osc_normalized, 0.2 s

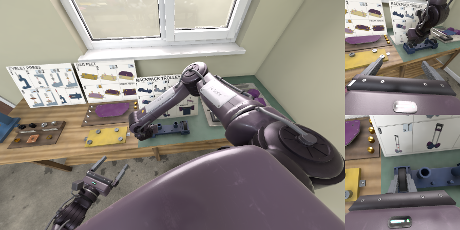R 505 -94 62, 53 -22 -82, -40 -92 -1, 21. L 370 133 137, 63 -71 -33, -75 -66 0, 110. Base. Head -30 54. Camera 117 -35 711, 51 -30 -81, -50 -87 0

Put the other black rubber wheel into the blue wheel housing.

[0.001, 0.001, 0.003, -0.002, 0.004, 0.001, 0.40, 0.000, 0.000, 0.000, 0.000, 0.000, 0.000, -1.00, 0.000, 0.000, 0.000, 0.000, 0.000]
